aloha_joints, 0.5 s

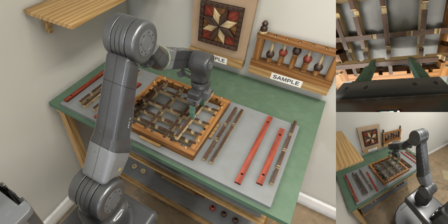R joints 0 37 81 0 63 -90, 572 -60 909, -2 0 -100, 100 0 -2, 78. Torso joints 395. Base. Camera -165 -384 1661, 61 39 -69, 53 -85 -1
[-0.009, 0.651, 1.413, 0.002, 1.097, -1.562, 0.71, 0.395, 0.000, 0.000, 0.000]

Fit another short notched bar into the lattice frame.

[0.040, 0.671, 1.406, -0.005, 1.083, -1.607, 0.62, 0.395, 0.000, 0.000, 0.000]
